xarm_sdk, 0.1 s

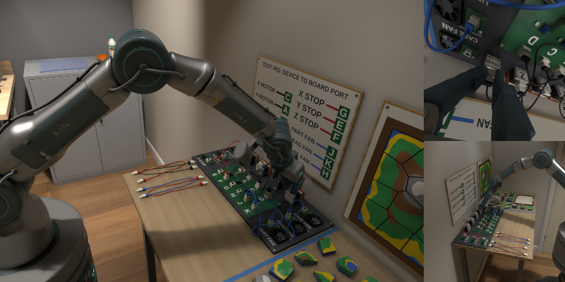R 756 189 76, 39 29 -87, -56 83 2, 15. Base. Camera 431 -500 628, 9 87 -49, 100 -8 5
arm.set_servo_cartesian([756.1, 189.3, 75.6, 178.6, 29.2, -146.8])
arm.set_gripper_position(139)
base.move(0.0, 0.0, 0.0)

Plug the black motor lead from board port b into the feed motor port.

arm.set_servo_cartesian([756.9, 189.6, 66.1, 178.3, 28.6, -146.9])
arm.set_gripper_position(0)
